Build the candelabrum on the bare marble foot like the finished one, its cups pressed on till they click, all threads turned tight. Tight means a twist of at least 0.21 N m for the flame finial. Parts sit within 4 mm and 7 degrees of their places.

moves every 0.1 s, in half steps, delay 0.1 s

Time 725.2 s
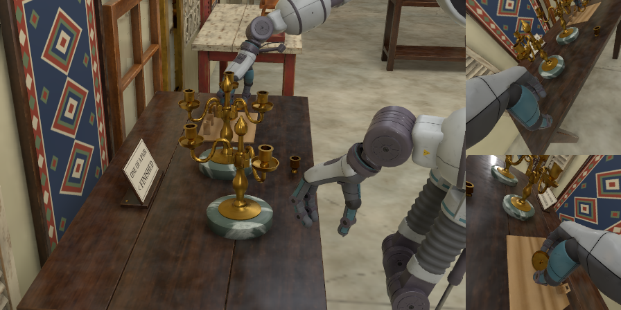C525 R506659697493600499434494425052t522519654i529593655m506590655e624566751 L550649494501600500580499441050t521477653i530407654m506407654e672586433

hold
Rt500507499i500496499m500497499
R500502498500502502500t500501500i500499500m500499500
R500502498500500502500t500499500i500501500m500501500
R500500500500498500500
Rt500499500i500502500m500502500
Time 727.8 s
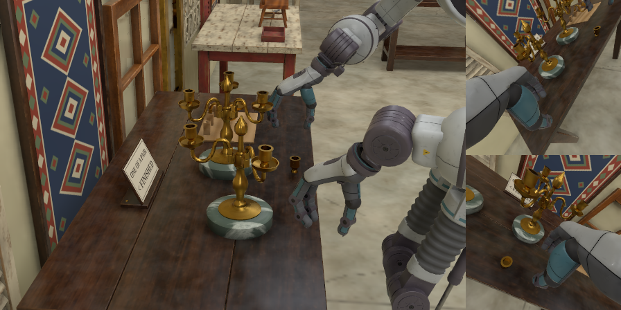C525 R545654633498600500401498516070t522513654i529603655m506604655e626605732 L550649494501600500580499441050t521477653i530407654m506407654e672586433

R503538422501528496500
R500526449502518498500
R499514476502508500500
hold
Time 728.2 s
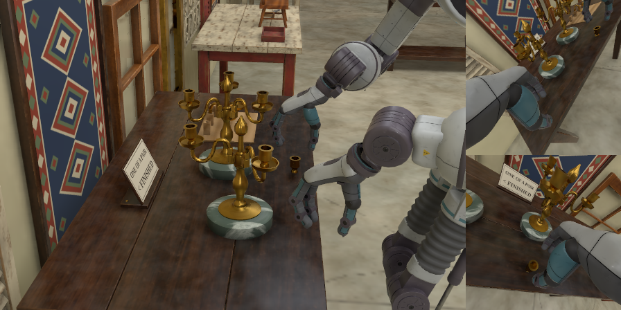C525 R546661617500600500407500537070t522513654i529603655m506604655e621626709 L550649494501600500580499441050t521477653i530407654m506407654e672586433

R500502498500500500500
hold
hold
R502514502t500503500i500497500m500496500e499496506
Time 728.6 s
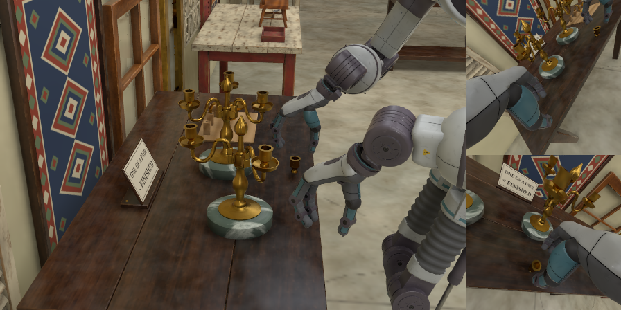C525 R546662616500600500407500537070t522513654i529603655m506604655e621627709 L550649494501600500580499441050t521477653i530407654m506407654e672586433

R504528501t500505500i500495500m500495500e505496507
R505544503m500495500
R502550502t499504500i500495500m500494500
R502546500t499503500i500495500m500494500
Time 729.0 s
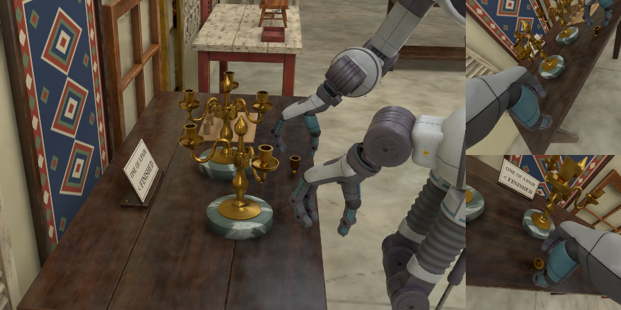C525 R547668616500600500407500537061t522517654i529598655m506599655e623626710 L550649494501600500580499441050t521477653i530407654m506407654e672586433

R500530498t500504500i500495500m500494500
R500514500t500504500i500495500m500494500
Rt500504500i500495500m500494500
Rt500505500i501495500m500494500
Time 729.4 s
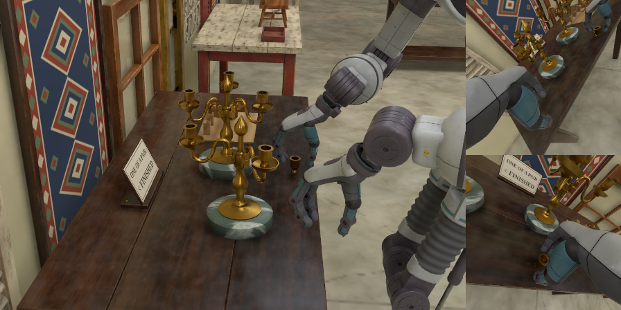C525 R547673616500600500407500537052t521520654i529593655m506592655e624627709 L550649494501600500580499441050t521477653i530407654m506407654e672586433

Rt500505500i501495500m500494500
Rt500505500i500495500m500494500
Rt500505500i500495500m500494500
Rt500506500i500495500m500494500
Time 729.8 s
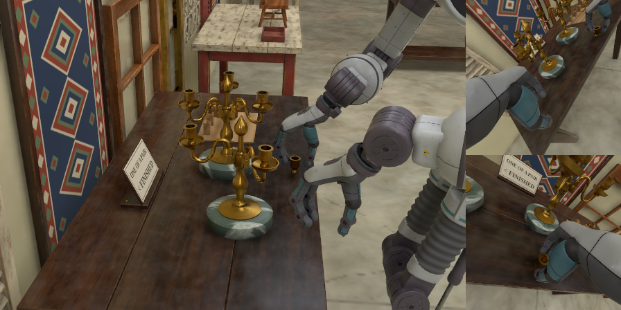C525 R547673616500600500407500537038t522526654i530586655m506584655e624627710 L550649494501600500580499441050t521477653i530407654m506407654e672586433

Rt500506500i500495500m500494500
Rt500506500i500495500m500494500
Rt500506500i500495500m500494500
Rt500506500i500494500m500494500
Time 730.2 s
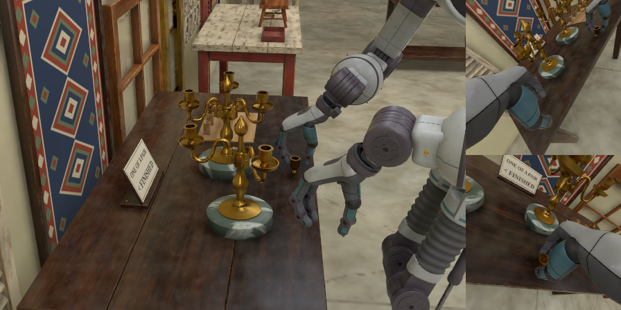C525 R547673616500600500407500537026t522532654i530581655m506577655e624627710 L550649494501600500580499441050t521477653i530407654m506407654e672586433

Rt500502499i500499499m500494499
Ri500500499m500494499
Rm500494499
Rm500494500
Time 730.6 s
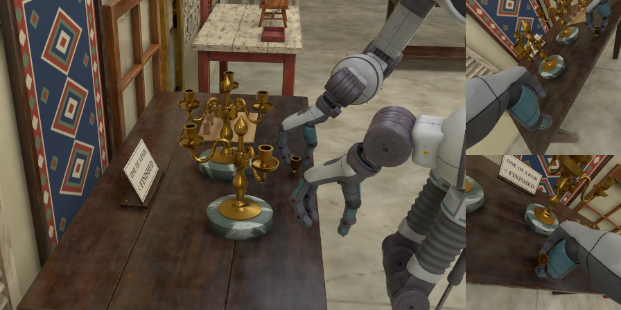C525 R547673616500600500407500537020t522534653i530580654m506570655e624627710 L550649494501600500580499441050t521477653i530407654m506407654e672586433

Rt500504500i500499500m500500499
Rt500511498i500494499m500499499
Rt501517496i499490497m500498498
Ri499489497m500496498
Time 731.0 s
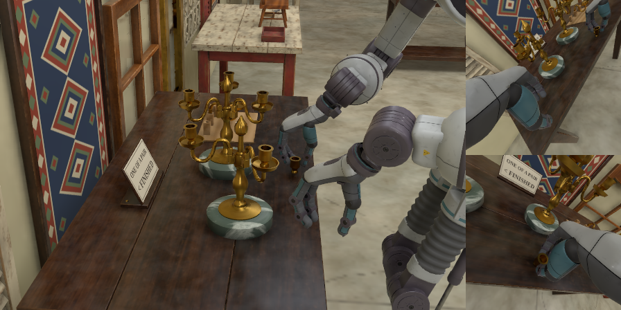C525 R547673616500600500407500537017t522537653i530580655m506568654e624627710 L550649494501600500580499441050t521477653i530407654m506407654e672586433

Ri499488496m500496498
Ri500488497
Rm501497499
Rm501498500
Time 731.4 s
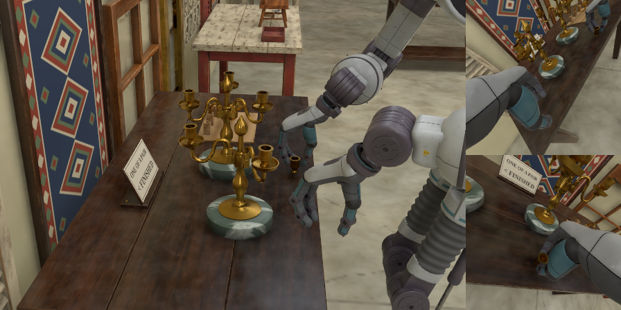C525 R547673616500600500407500537014t521538653i530579654m505566653e624627710 L550649494501600500580499441050t521477653i530407654m506407654e672586433

hold
hold
R498480502
R495458507e485490509
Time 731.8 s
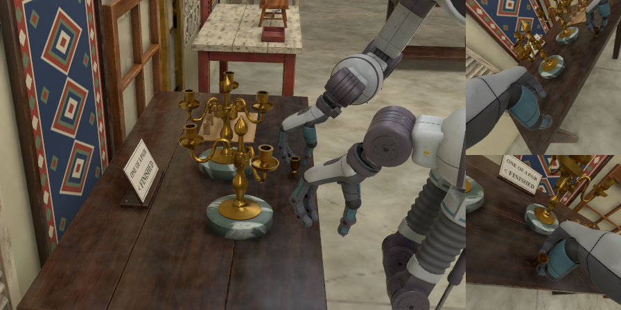C525 R547673616500600500407500537014t521538653i530579655m506566654e624627710 L550649494501600500580499441050t521477653i530407654m506407654e672586433

R487430527t502515496i499487496e481474526
R479416551t502514496i499488496e482460542
R471410571500500502500t502516496i499487496e487446558
R469418581t502518494i499485495m500497498e494438564
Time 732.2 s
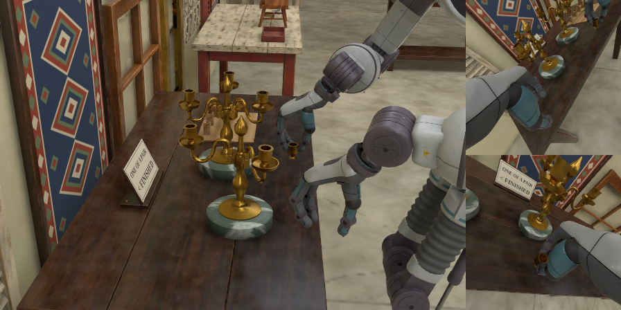C525 R545661621499600500407499537013t521538653i530579655m506566654e621622714 L550649494501600500580499441050t521477653i530407654m506407654e672586433

R464426588t503520494i499484495m500496498e501428569
R461434593e507420570
R458442600500500502500m500497499e516414572
R459452604e523410569
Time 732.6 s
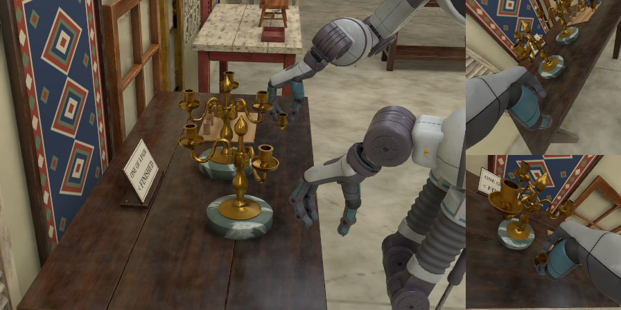C525 R538646638498600500407499537013t522539653i530579655m506565653e621609728 L550649494501600500580499441050t521477653i530407654m506407654e672586433

R457460606e531410565
R456466608500502502500e534408559
R456482610500502502500
R456492610
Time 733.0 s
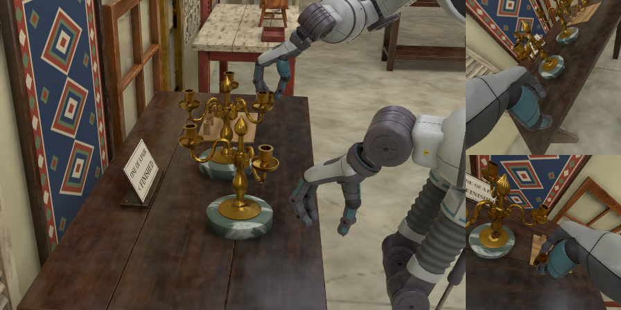C525 R530637659498600500407498537013t522539653i530579655m506565654e627591741 L550649494501600500580499441050t521477653i530407654m506407654e672586433

R455500613500500502500
R455508613499500504500
R456520610
R458530608
